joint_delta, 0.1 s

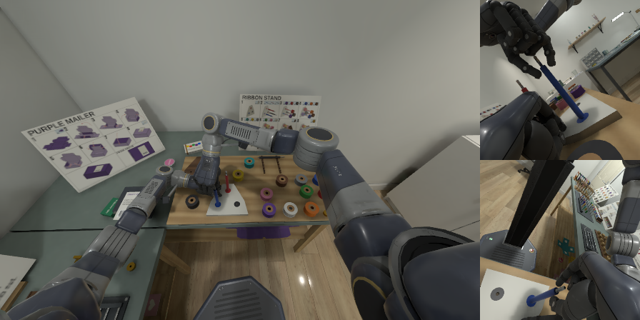R joints 3 82 -89 54 119 -96 -105, 441 36 137, 0 1 -100, -91 41 0, 8, tips 15 31 124, 15 64 125, 6 43 74, -10 40 66, -22 39 59. L joints 20 46 -52 36 113 -92 -109, 485 29 26, -17 -63 -76, 20 73 -65, 0, tips 21 -44 80, 16 -53 126, 6 -44 75, -10 -40 66, -23 -38 59. Torso joints 581. Base. Camera 111 -8 642, 67 -11 -73, -15 -99 0

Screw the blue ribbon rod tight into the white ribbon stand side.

R498502498497498499501501t500501500i500499500m500500500r500500500l501500499 L491498499488496507492500t500500500i499504498m500500500r500500500l500500500 B500500500
